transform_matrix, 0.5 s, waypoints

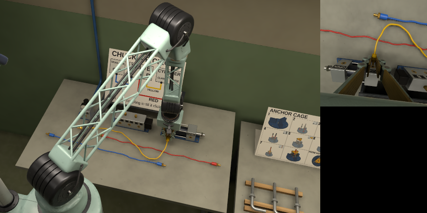R 615 -305 61, 17 0 -99, 1 100 0, 16. Base. Camera -427 -402 1563, 63 9 -77, 21 -98 5
matrix: -0.986 0.009 0.165 0.615 0.009 1.000 -0.001 -0.305 -0.165 0.001 -0.986 0.061; gripper: 0.016
base: 0.000 0.000 0.000

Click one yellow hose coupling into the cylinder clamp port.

matrix: -0.987 0.008 0.159 0.615 0.008 1.000 0.000 -0.304 -0.159 0.001 -0.987 0.059; gripper: 0.000
